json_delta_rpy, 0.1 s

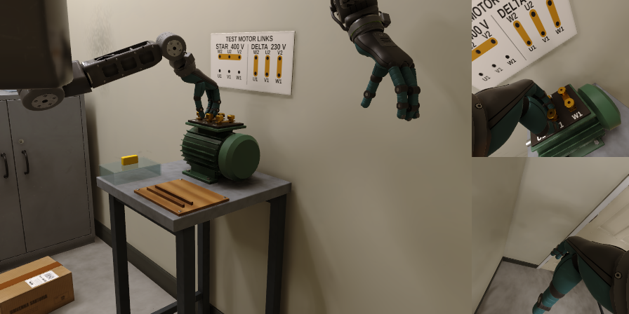R 630 -66 277, 3 3 -100, -7 -100 -3, 96, tips 15 -12 123, 21 106 124, 4 106 125, -13 107 122. L 507 493 191, 3 -7 -100, -97 -26 -1, 24, tips 14 -29 124, 21 -70 126, 4 -66 126, -13 -68 122. Base. Camera 31 -580 370, 46 85 -26, 88 -47 2

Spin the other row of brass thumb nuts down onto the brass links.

{"left": {"position": {"x": 5.4, "y": -20.1, "z": -0.5}, "grip": 0.22, "ring": {"ring_x": 0.3, "ring_y": 1.1, "ring_z": -0.1}}}
